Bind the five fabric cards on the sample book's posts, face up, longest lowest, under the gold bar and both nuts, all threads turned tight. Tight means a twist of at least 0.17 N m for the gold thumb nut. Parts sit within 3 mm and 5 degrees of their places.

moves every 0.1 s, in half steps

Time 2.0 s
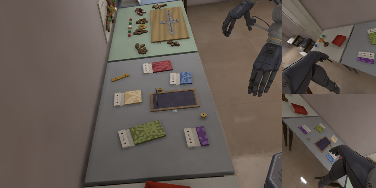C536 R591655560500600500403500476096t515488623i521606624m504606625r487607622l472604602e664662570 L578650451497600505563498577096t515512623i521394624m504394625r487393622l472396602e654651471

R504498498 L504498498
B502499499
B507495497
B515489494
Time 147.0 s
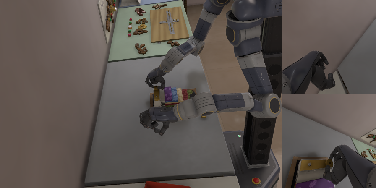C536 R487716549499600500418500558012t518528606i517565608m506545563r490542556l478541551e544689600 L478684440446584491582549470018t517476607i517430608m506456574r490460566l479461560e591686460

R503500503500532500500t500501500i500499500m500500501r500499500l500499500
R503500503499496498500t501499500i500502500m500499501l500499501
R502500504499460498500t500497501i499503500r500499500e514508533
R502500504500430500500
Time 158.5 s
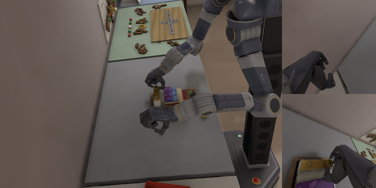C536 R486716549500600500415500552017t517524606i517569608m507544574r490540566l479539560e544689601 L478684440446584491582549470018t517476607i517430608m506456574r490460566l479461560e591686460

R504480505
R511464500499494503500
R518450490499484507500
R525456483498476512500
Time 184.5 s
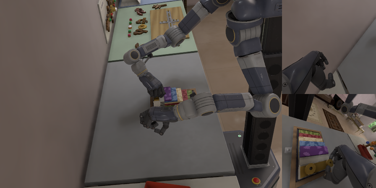C536 R486716532499600501575501434011t517528606i517565607m506543570r490540563l479539556e521671600 L478684440446584491582549470018t517476607i517430608m506456574r490460566l479461560e591686460

R502500504498610501500m500500497r500500497l500500498
R502500504498610501500t501507497m500500497r500500497l500500498
R501500502500610500500
R501500502500610500500m500500497r500501498l500501498
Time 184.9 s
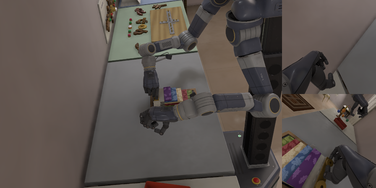C536 R486716532500600500492500400011t518529606i517566608m506543566r491540559l479539553e539686609 L478684440446584491582549470018t517476607i517430608m506456574r490460566l479461560e591686459

R502500504500610500500
R502500504500610500500
R502500504500608500500m500501498r499501499l500501499
R502500504500606500500
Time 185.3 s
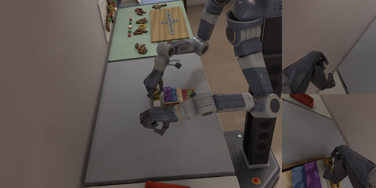C536 R486716532500600500428500431011t518529606i517566608m506544564r491541558l479540552e553693605 L478684440446584491582549470018t517476607i517430608m506456574r490460566l479461560e591686459

R502500504500606500500
R502500504500610500500r500501499l500501500
R502500504502612499500
R502500504500610500500
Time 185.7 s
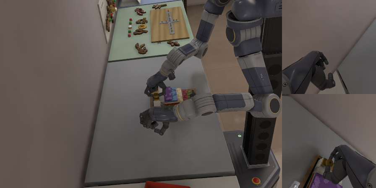C536 R486716532500600500401500515012t519529606i517565608m506545563r490542556l478541551e548691594 L478684440446584491582549470018t517476607i517430608m506456574r490460566l479461560e591686459

R502500504500598500500
R502500504500580500500t499506498i501493497r500501499e463466439
R502498504500550500500t500502499i501497499r500501500
R502498504500516500500t500499500i500501500r500499500
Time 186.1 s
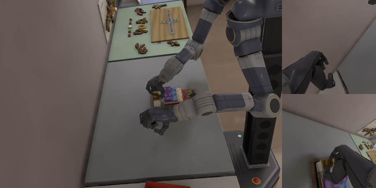C536 R486716532500600500426500567012t518528606i517565608m506545563r490543556l478542551e541684582 L478684440446584491582549470018t517476607i517430608m506456574r490460566l479461560e591686460

R502498504500474500500t500498500i500502500r500499500
R502498504500438500500t499497501i499503500
R502500504498412501500t499498500
R503500501497396499500
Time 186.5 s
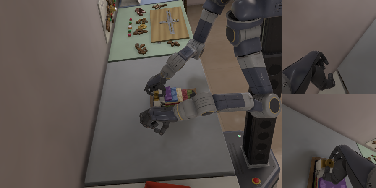C536 R486716533500600500406500534016t518525607i517568608m506545563r490542556l478542551e545689591 L478684440446584491582549470018t517476607i517430608m506456574r490460566l479461560e591686460

R503500501500390500500
R502498499498390501500m500499504r500500503l500499501
R502498499498392501500m500499506r500499504l500499503e521508545
R501496502498394501500m500500507r500499507l500499503
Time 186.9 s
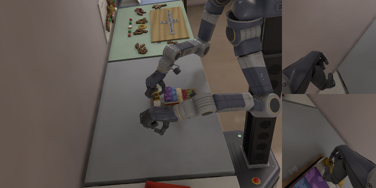C536 R486717532501600500407501463016t518525606i517568608m506544565r490541558l478541552e553693603 L478684440446584491582549470018t517476607i517430608m506456574r490460566l479461560e591686460

R501498502498392501500t499500500m500500506l501498506
R503498501498390501500m500500505r500500504l501499504
R503498501498390501500l501499504
R501498502499390498500m500500502r500500502
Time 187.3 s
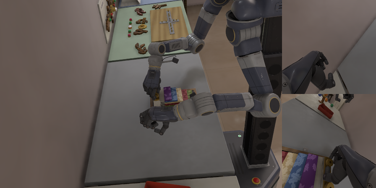C536 R486716532499600501463501407016t517525606i517569608m506543572r490540564l479539557e544688609 L478684440446584491582549470018t517476607i517430608m506456574r490460566l479461560e591686459

R501498502499390498500
R503498501499390498500l500500501
R503498501499390498500
R502496499500390500500
